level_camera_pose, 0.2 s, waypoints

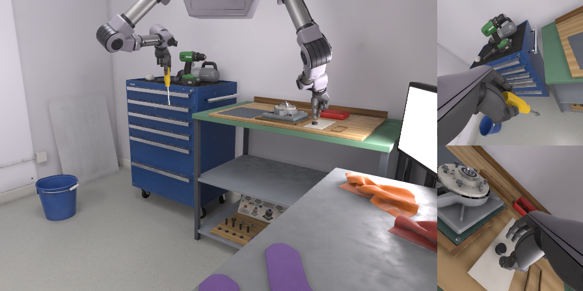R 482 339 1673, 0 100 0, 44 0 90, 42, tips 15 18 125, 23 75 125, 5 75 126, -11 40 66, -27 38 60. L -272 156 1867, 0 100 0, -4 0 -100, 20, tips 14 -28 124, 22 -63 125, 5 -63 125, -12 -43 56, -28 -40 50. Base. Camera 1243, 0 29 96, 100 -1 0
R620585668500600500544500590042t500500500i500500500m500500500r500500500l500500500 L432539717500600500496500400020t500500500i500500500m500500500r500500500l500500500 B500500500

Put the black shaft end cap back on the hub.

R620592670500600500544500590042t500501500m500501500r500500501 L432539717500600500496500400006t506462483i498522491m500515492
